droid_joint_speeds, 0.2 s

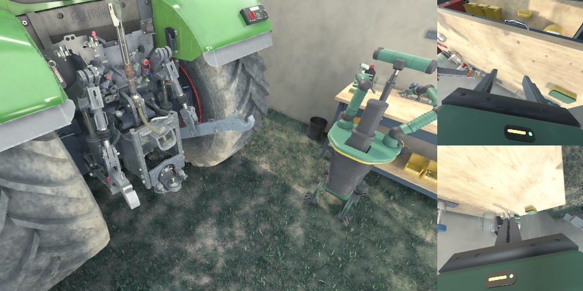R joints 56 47 91 85 -17 45 135, 618 -56 178, 47 68 -56, -86 49 -12, 3. L joints 48 -11 26 115 54 57 -50, 497 172 155, 60 -43 -67, 23 90 -37, 64. Torso joints 468. Base. Camera -2114 -213 1249, 57 53 -63, 68 -73 0

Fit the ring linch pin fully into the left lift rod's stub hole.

[0.11, -0.23, 0.08, 0.10, -0.26, -0.03, -0.27, 1.00, -0.19, -0.03, -0.59, 0.13, 0.00, 0.29, 0.32, 0.42, 0.002, 0.000, 0.000, 0.00]
